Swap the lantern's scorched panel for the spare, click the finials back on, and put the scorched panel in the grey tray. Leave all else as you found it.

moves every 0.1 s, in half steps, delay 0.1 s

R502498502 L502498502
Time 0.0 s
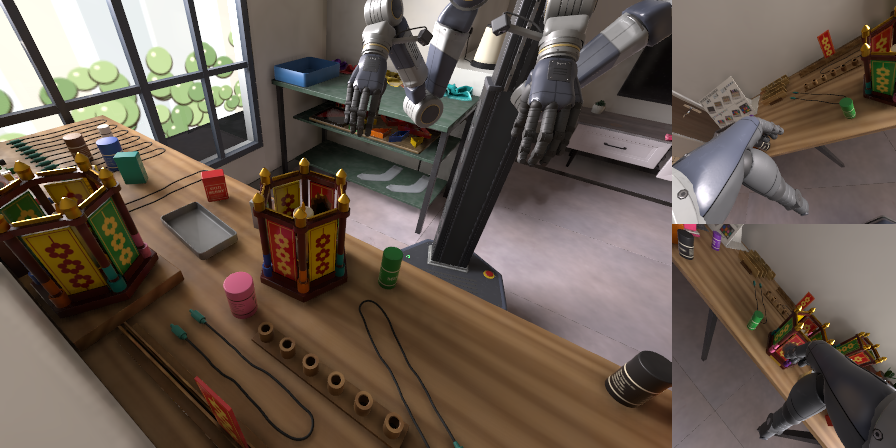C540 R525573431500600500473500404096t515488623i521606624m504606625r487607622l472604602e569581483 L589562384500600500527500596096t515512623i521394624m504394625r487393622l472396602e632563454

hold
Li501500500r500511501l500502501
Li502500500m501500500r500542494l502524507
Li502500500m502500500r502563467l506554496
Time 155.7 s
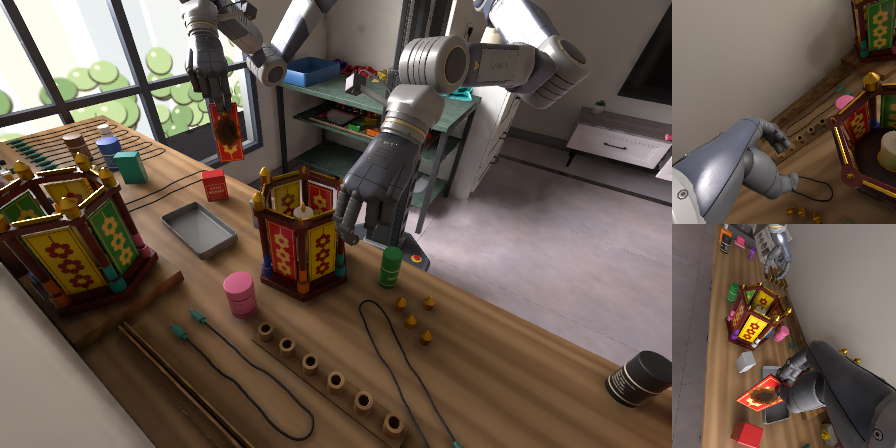C540 R442565424500600500530500405000t515539623i523550625m506551625r490543556l478542551e453562504 L517578339500600500560500580038t515480624i524427626m507427625r490460566l479460559e598535401

L602518458500494500500
L596528460500494498500
L586548464500494498500
L571572471500494500500e517524517
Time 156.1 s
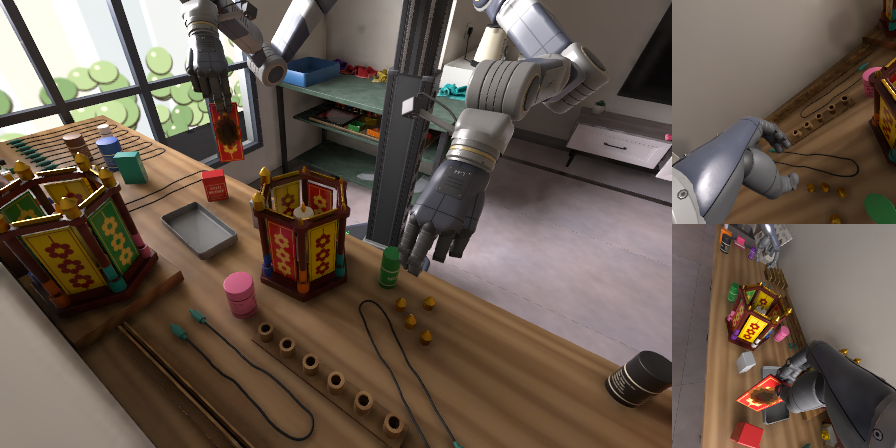C540 R442565424500600500530500405000t515539623i523550625m506551625r490543556l478542551e453562504 L538583329500600500556500583038t515480624i524427626m507427625r490460566l479460559e610538404

L549592482e503528514
L528602491500498500500e487532513
L510606498e473534513
L502604502e466530511
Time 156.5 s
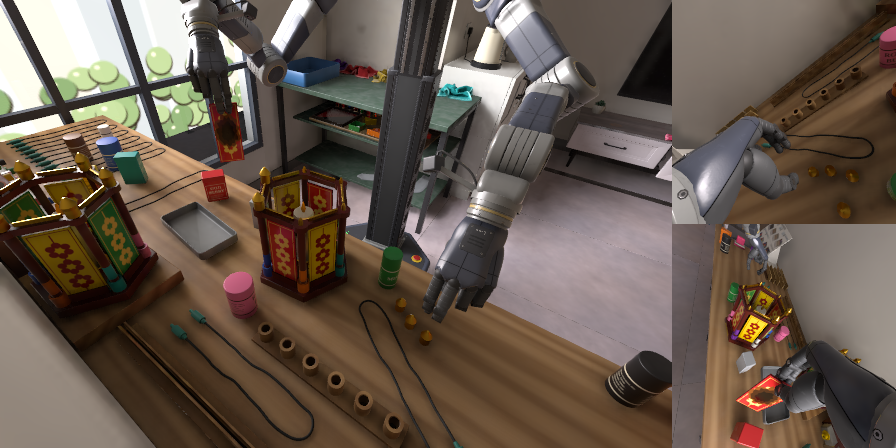C540 R442565424500600500530500405000t515539623i523550625m506551625r490543556l478542551e453562504 L548604325500600501554499584038t515480624i524427626m507427625r490460566l479460559e612544407

L500584504
L502558502
L502530502
hold
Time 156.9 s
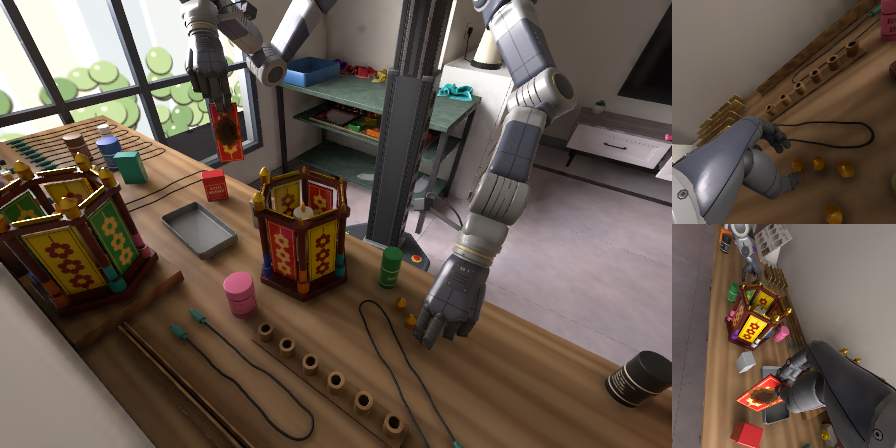C540 R442565424500600500530500405000t515539623i523550625m506551625r490543556l478542551e453562504 L548621325500600501554499584038t515480624i524427626m507427625r490460566l479460559e606550409

hold
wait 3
L498498502
L498496502
hold
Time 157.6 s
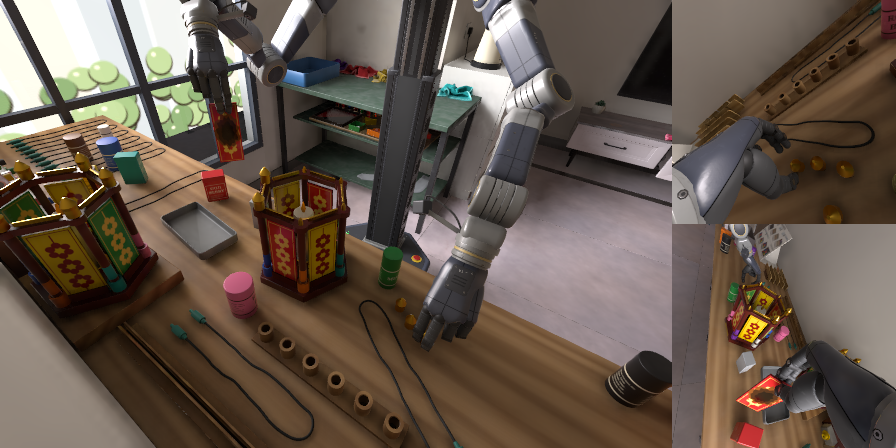C540 R442565424500600500530500405000t515539623i523550625m506551625r490543556l478542551e453562504 L547621325500600500554500584038t515480624i524427626m507427625r490460566l479460559e605550410

hold
hold
L504524506t500495500i500506500m500505500
L506548510
L504542510t500495500i500506500m500505500
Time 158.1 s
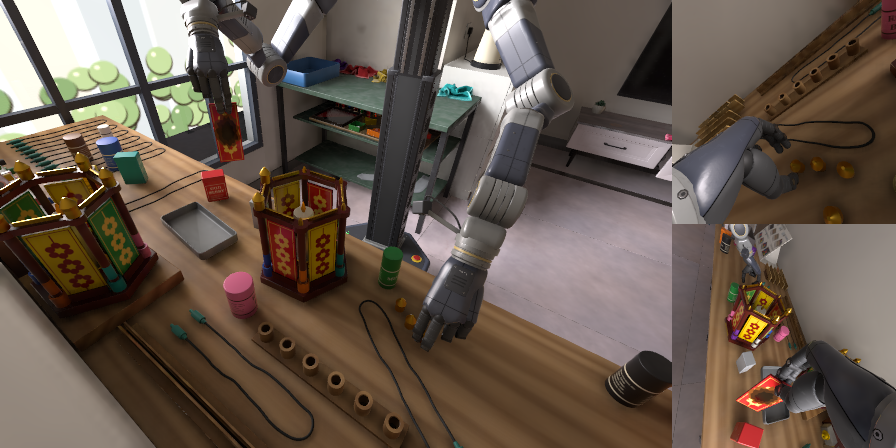C540 R442565424500600500530500405000t515539623i523550625m506551625r490543556l478542551e453562504 L547623326500600500554500584036t515478624i524428626m507428625r490460566l479460559e604551410

L502520504t500496500i500506500m500505500
Lt500496500i500506500m500505500
L502500502t500496500i500506500m500505500
Lt500495500i500506500m500505500
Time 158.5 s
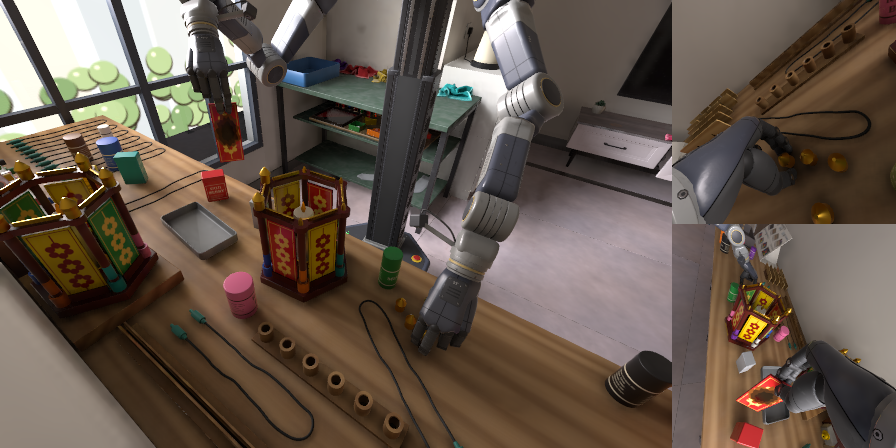C540 R442565424500600500530500405000t515539623i523550625m506551625r490543556l478542551e453562504 L548629326500600500554500584022t515473624i524437626m507435625r490460566l479460559e601552411

Lt500496500i500506500m500505500
Lt500495500m500505500
Lt500499500m500501500
Lt501493498i499503499m500502499r500500499l500500499
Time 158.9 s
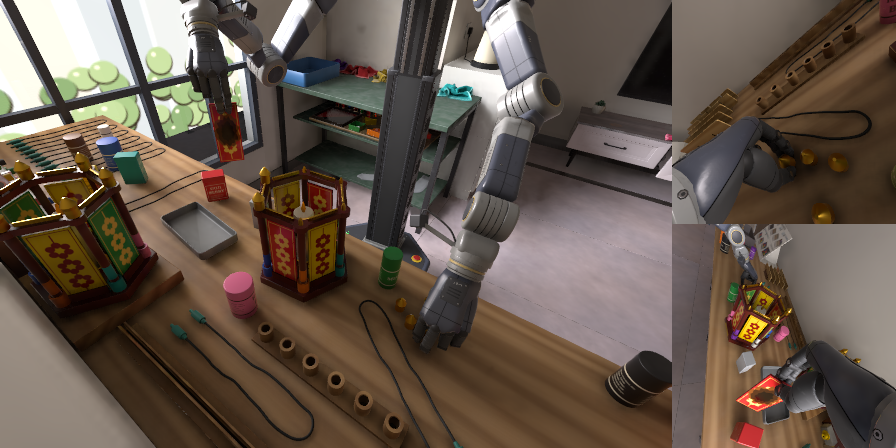C540 R442565424500600500530500405000t515539623i523550625m506551625r490543556l478542551e453562504 L548629326500600500554500584013t515469625i524443626m507440626r490460566l479460559e601552411

L500494504t501487496i499506498m499504498r500500497l500500497
L500476504t502484495i499507497m499506497
L502454502t501486496m499507497r500500497l500500498
L502432502t501486495i498508497m500509496r500500497l501500498
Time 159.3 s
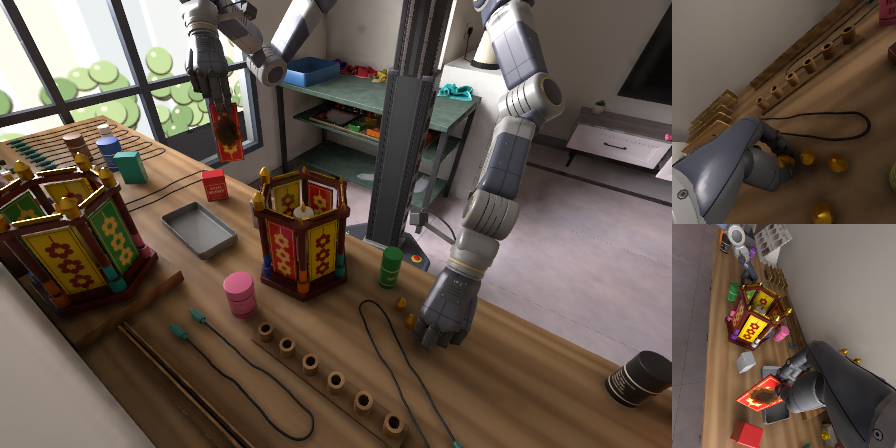C540 R442566424500600500530500405000t515539623i523550625m506551625r490543556l478542551e453562504 L548627326500600500554500584010t515467624i524444626m506440626r490460563l479460557e603552411

L502418504t501486496i498507498l501499498e534476491
L502406502r500500497l501499498e533470487
L500398502l500500498e527468485
L498394504r500499497l500500498e523466485
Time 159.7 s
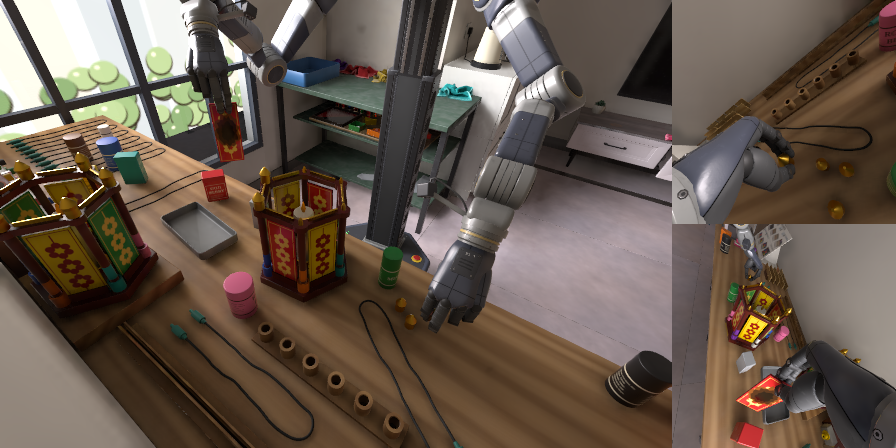C540 R442565424500600500530500405000t515539623i523550625m506551625r490543556l478542551e453562504 L548610326500600500554500584009t515466624i524445625m506440625r490460560l479459554e610548409

L496394508e519464485
L487400517r500499498l500499498e513466485
L475408531500502500500e507470486
L458424548500504500500e500478490
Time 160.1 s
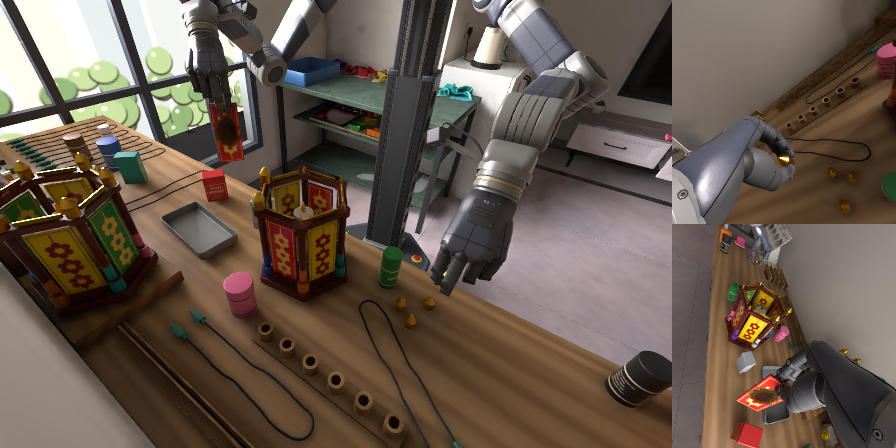C540 R442565424500600500530500405000t515539623i523550625m506551625r490543556l478542551e453562504 L546588328500600500554500584009t515466624i524445626m506440625r490459558l479459552e616541406

L445444564500506500500r499499499e492488492
L435468571500506500500e486496493
L431486575502506500500e478502493
L429496579502506500500e472506495
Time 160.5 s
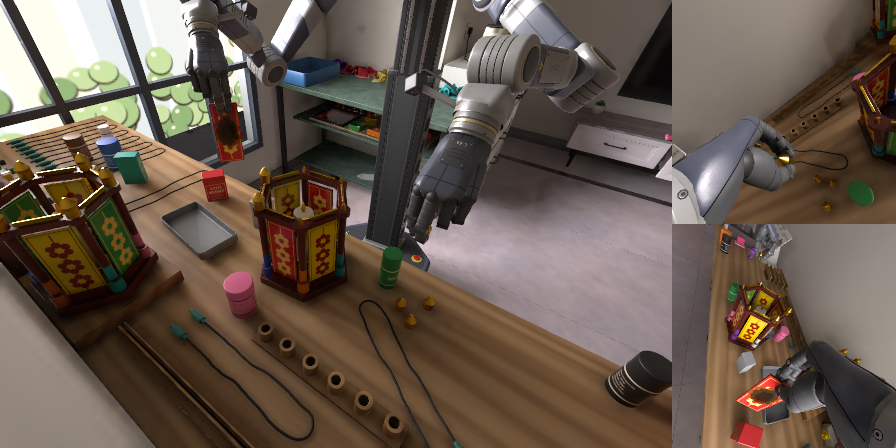C540 R442565424500600500530500405000t515539623i523550625m506551625r490543556l478542551e453562504 L535576340500600499557501582009t515466624i524445626m506440625r490458556l478459551e615538405

L431498579500506500500e468508495
L431498579500506500500e464506494
L431500579502506500500e458506494
L431500579500506500500e454504494
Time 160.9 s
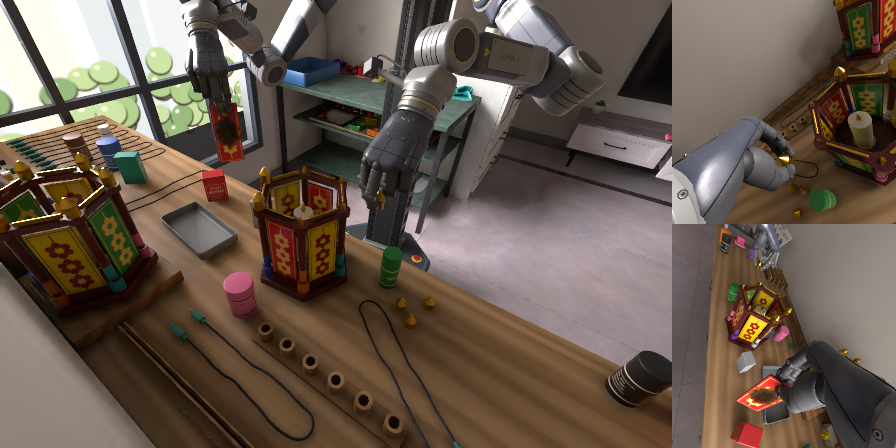C540 R442565424500600500530500405000t515539623i523550625m506551625r490543556l478542551e453562504 L520575357500600500560500580009t515466624i524445626m506440625r490458556l478459551e609540404

L431500579500506500500e450502494
L431498577500506500500e446500494
L433498577500506500500e442498496
L433498577500506500500e440498497
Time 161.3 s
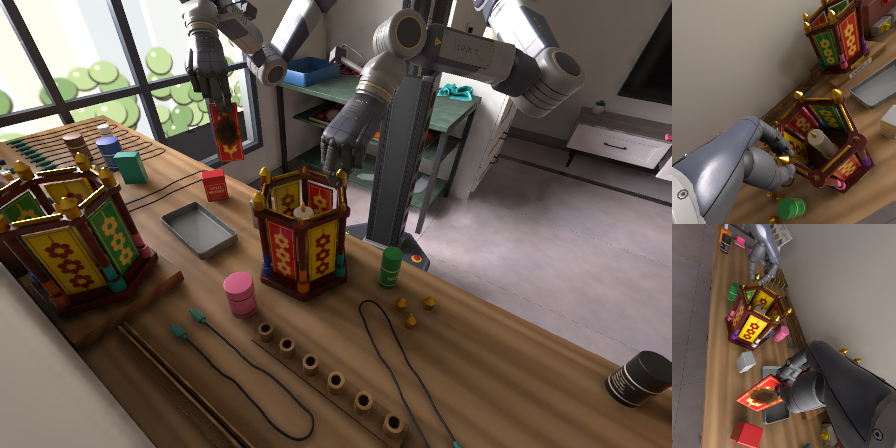C540 R442566424500600500530500405000t515539623i523550625m506551625r490543556l478542551e453562504 L505575374500600500564500577009t515466624i524445626m506440625r490458556l478459551e599540403

L435498573500506500500e438498501
L449500560500506500500e450496502
L464498543
L483498521
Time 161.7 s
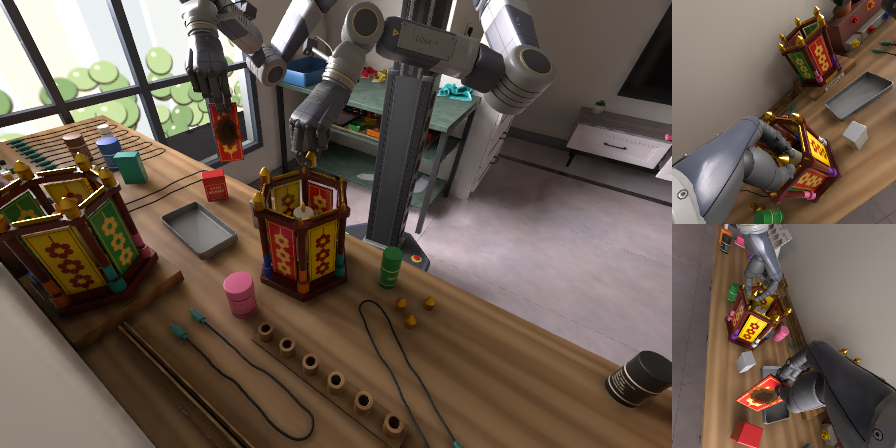C540 R442565424500600500530500405000t515539623i523550625m506551625r490543556l478542551e453562504 L491575389500600500567500574009t515466624i524445626m506440625r490458556l478459551e586539403

L498498506
hold
hold
hold
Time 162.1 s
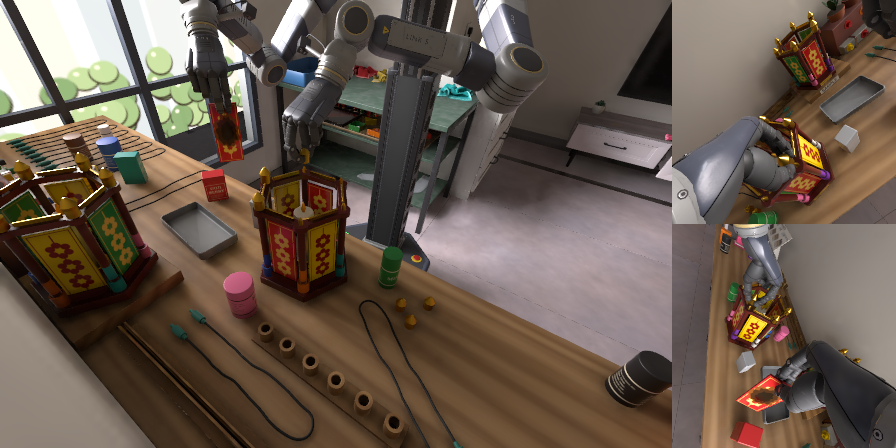C540 R442566424500600500530500405000t515539623i523550625m506551625r490543556l478542551e453562504 L488575392500600500567500574009t515466624i524445626m506440625r490458556l478459551e584539403

hold
L504500502
hold
L504500500
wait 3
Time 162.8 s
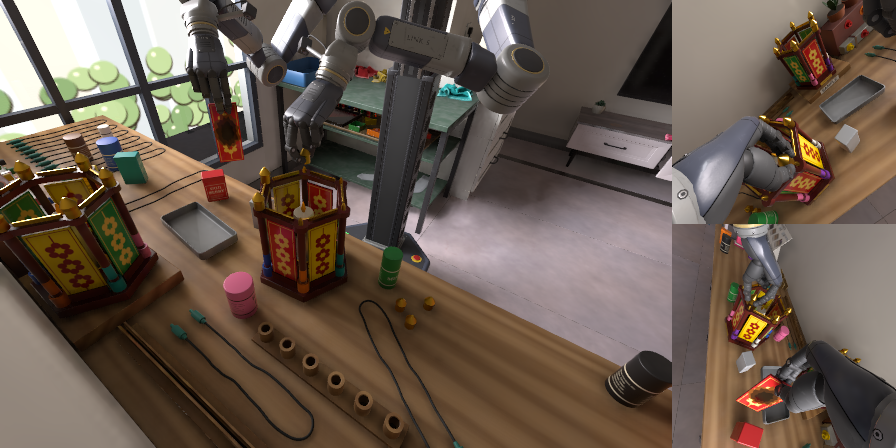C540 R442565424500600500530500405000t515539623i523550625m506551625r490543556l478542551e453562504 L489575392500600500568500574009t515466624i524445626m506440625r490458556l478459551e584539403

L500508504
L498516506
L500518504
L502514502
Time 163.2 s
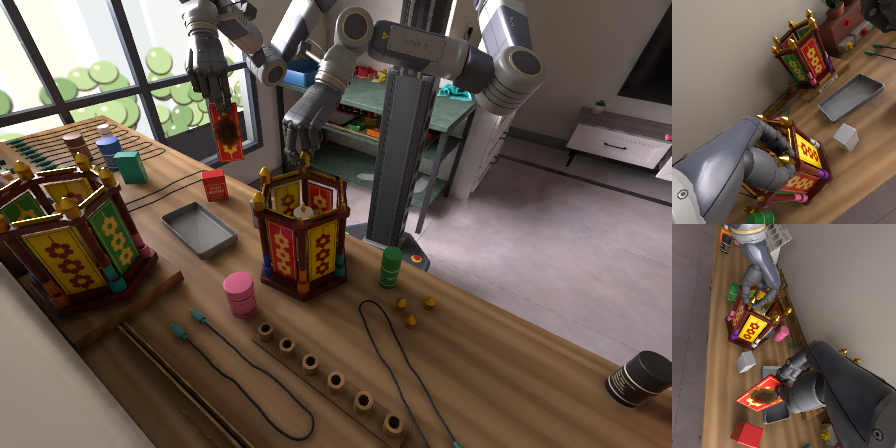C540 R442565424500600500530500405000t515539623i523550625m506551625r490543556l478542551e453562504 L488578393500600500568500574009t515466624i524445626m506440625r490458556l478459551e584540404

L502510500
L502510500
L502508502
L504504502
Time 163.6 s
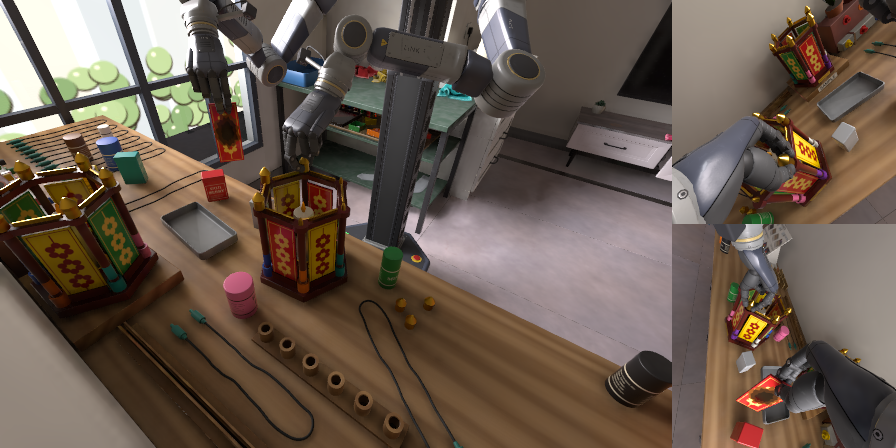C540 R442565424500600500530500405000t515539623i523550625m506551625r490543556l478542551e453562504 L488581392500600500568500574009t515466624i524445626m506440625r490458556l478459551e584542405

hold
hold
Lt501490497i499505498m500507497r500499499
Lt500497499i500502499m500503499r500499500
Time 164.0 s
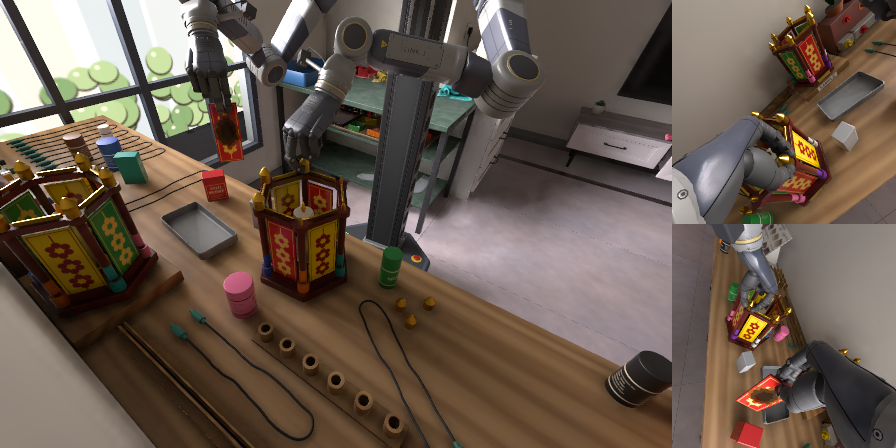C540 R442566424500600500530500405000t515539623i523550625m506551625r490543556l478542551e453562504 L488581392500600500568500574009t515466624i524445626m506440625r490458556l478459551e584542405

Lt500501500i500499500m500499500r500501500
L502500502t500502500i500498500m500498500r500501500
Lt500503500i499497500m500497500
Lt500504500i500496500m500496500
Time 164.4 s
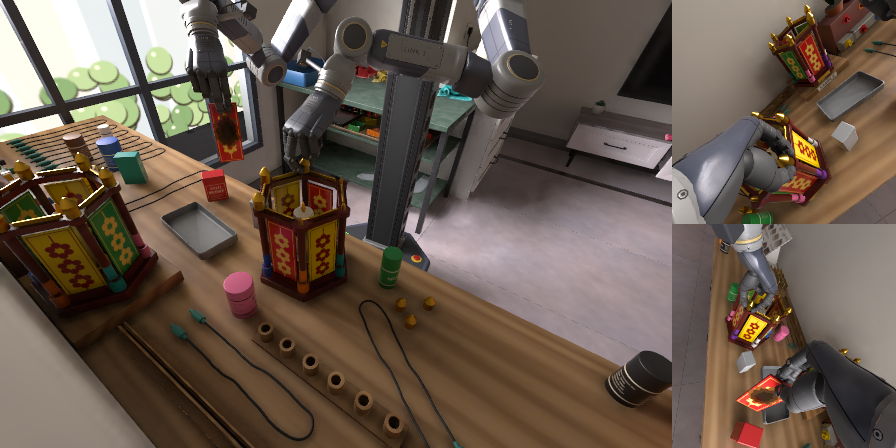C540 R442565424500600500530500405000t515539623i523550625m506551625r490543556l478542551e453562504 L488581393500600500568500574013t515469624i524443626m507438626r490459556l478459551e584542405

Lt500511500i500483500m500489500r500501502l500500503
Lr500501506l500501503
Li499490500r500501505l501502506
Li499496500
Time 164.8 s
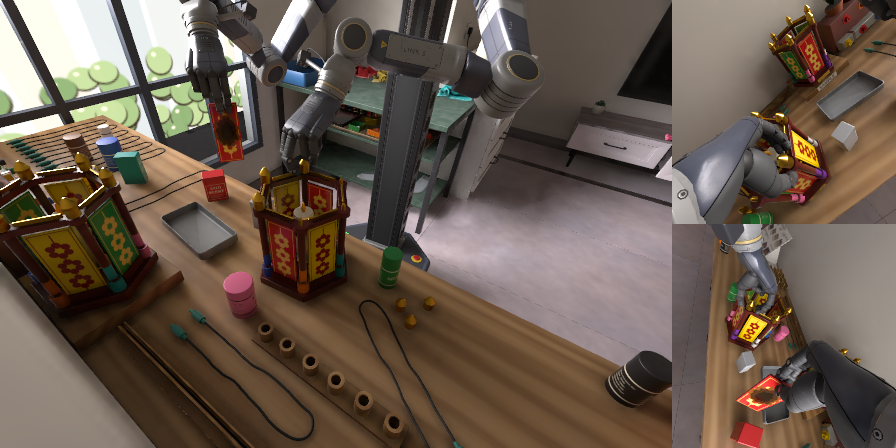C540 R442565424500600500530500405000t515539623i523550625m506551625r490543556l478542551e453562504 L488581393500600500568500574036t515479624i524428625m507427626r490460560l478459554e584542405

Lr500500502l500500503
Li500498500r500500502l500500502
L504494498r500500502
L506472498r500500502
L512452493r500500502l500500501
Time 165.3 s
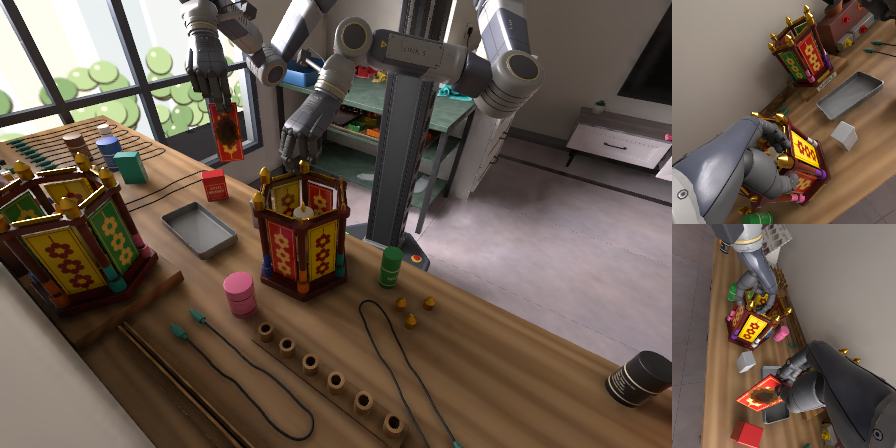C540 R442566424500600500530500405000t515539623i523550625m506551625r490543556l478542551e453562504 L488581393500600500568500574039t515480624i524427625m507426626r490460564l478461559e584542405

L541466472500502502500e536486490
L574490451500504500500i500501500e574498493
L591504438500504500500e586508502
L591508438e584512510
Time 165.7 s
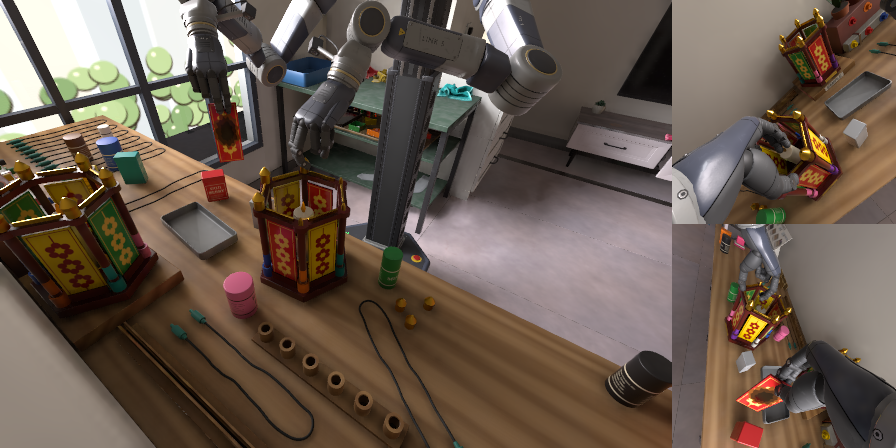C540 R441566424500600500530500405000t515539623i523550625m506551625r490543556l478542551e453562504 L496575386500600500568500573039t515480624i524426625m507426626r490460566l478461559e592540403

L591508438500504500500e579510515
L589510438500504500500e573508519
L589510438500504500500e567506521
L589508438e561502521
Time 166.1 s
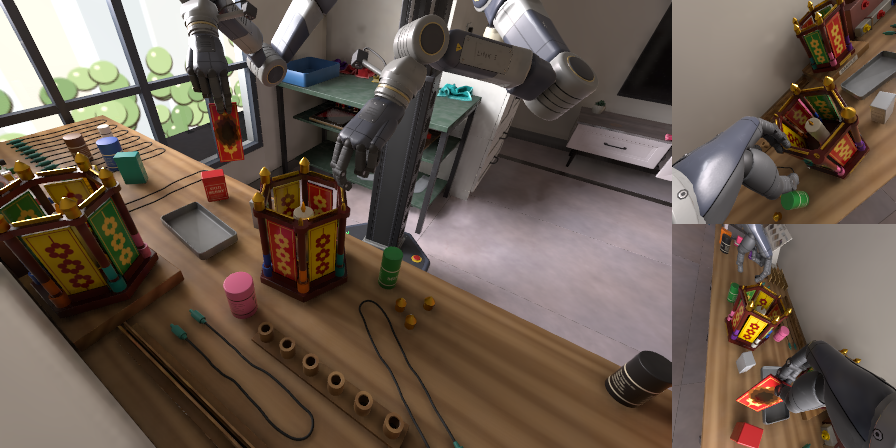C540 R442565424500600500530500405000t515539623i523550625m506551625r490543556l478542551e453562504 L516577372500600500570500571039t515480624i524427625m507426626r490460566l478461560e610542406

L591508438500502500500e555500520
L589510438500504500500e547498520
L587518438500504500500e539500520
L583532441e531506519
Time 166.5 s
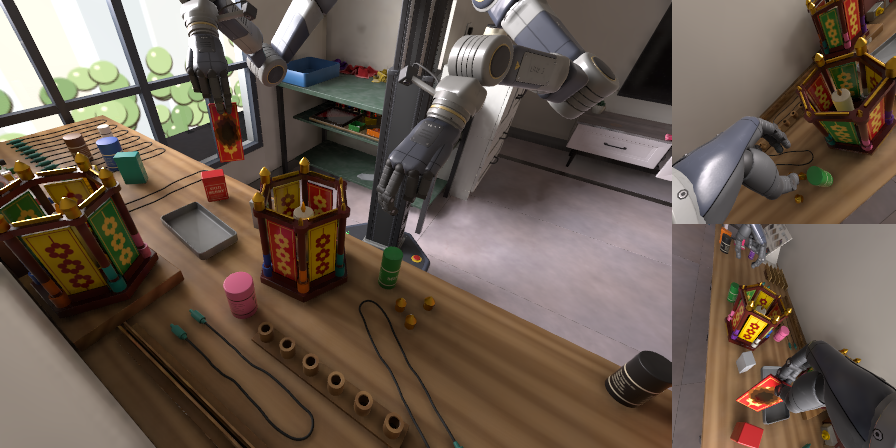C540 R442565424500600500530500405000t515539623i523550625m506551625r490543556l478542551e453562504 L535579358500600500572500569039t515480624i524427625m507426626r490460566l478461560e623543411

L572554451500502500500
L558574460
L539590474498502500500
L523600487e487532517
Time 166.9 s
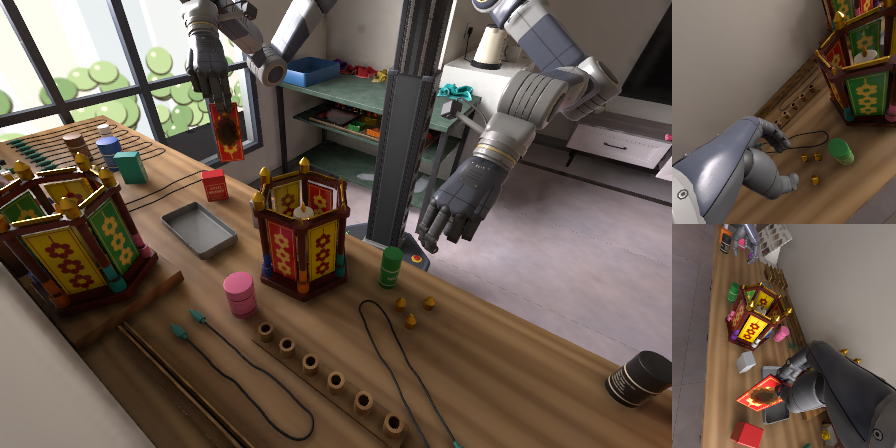C540 R442565424500600500530500405000t515539623i523550625m506551625r490543556l478542551e453562504 L550590346499600501573500568039t515480624i524427625m507426626r490460566l478461560e628546415

L510606496e479530513
L502602500
L500582504
L500558502
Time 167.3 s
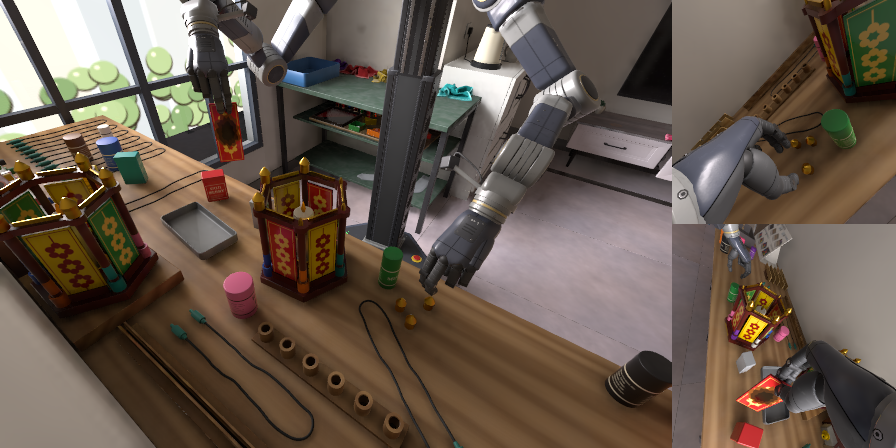C540 R442565424500600500530500405000t515539623i523550625m506551625r490543556l478542551e453561504 L553613344500600500574500567039t515480624i524427625m507426626r490460566l478461560e624553419

L500528502
hold
L502498502
hold
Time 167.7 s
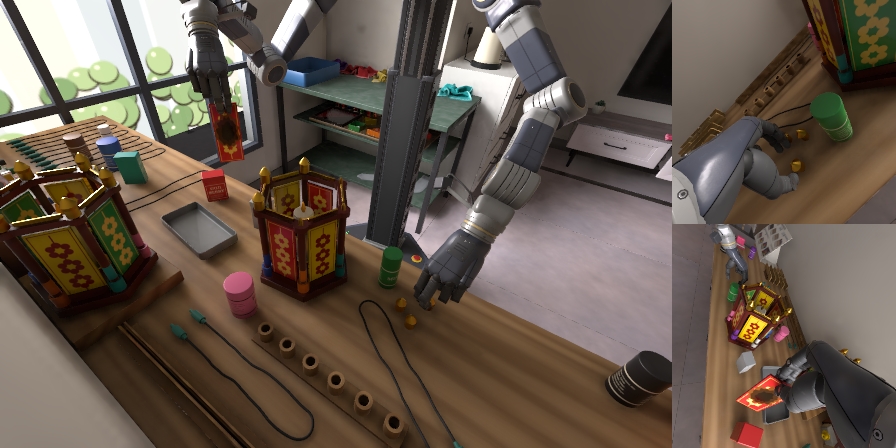C540 R442565424500600500530500405000t515539623i523550625m506551625r490543556l478542551e453561504 L553621344500600500574500567039t515480624i524427625m507426626r490460566l478461560e622556421

L500502502t500496500i500504500m500505500
L502524504t500495500i500505500m500506500
L504544506t500495500i500505500m500506500
L502538508t500496500i500505500m500506500
